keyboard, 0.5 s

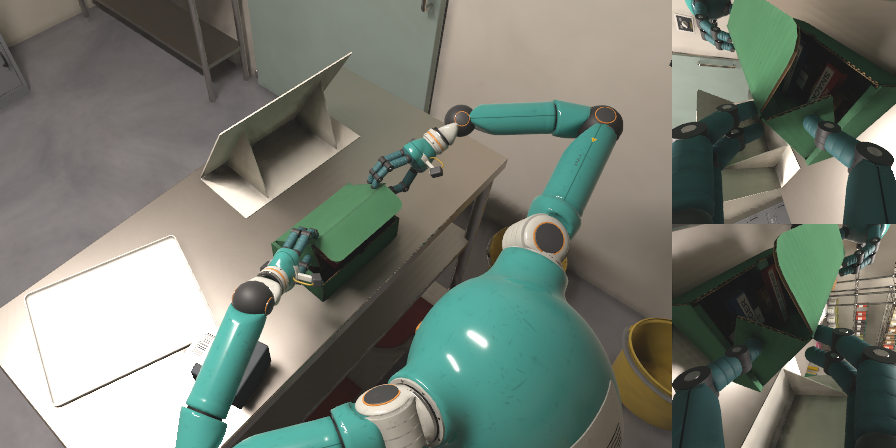R 103 1009 886, -76 47 -44, -46 -88 -14, 43, tips 0 -30 145, 12 33 146, -12 28 146. L -59 1004 710, 37 46 81, -10 88 -45, 39, tips 0 27 145, 12 -31 146, -12 -27 146. Base. Camera 1158, 0 79 61, 100 0 0

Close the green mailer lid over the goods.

R> d17 f23 s2 i16 q6 l7 z4 thumb 0 -9 2 index 0 4 1 middle 0 7 1 L> d4 f23 s17 k9 e6 j15 z9 thumb 0 12 3 index 0 -8 2 middle 0 -9 2
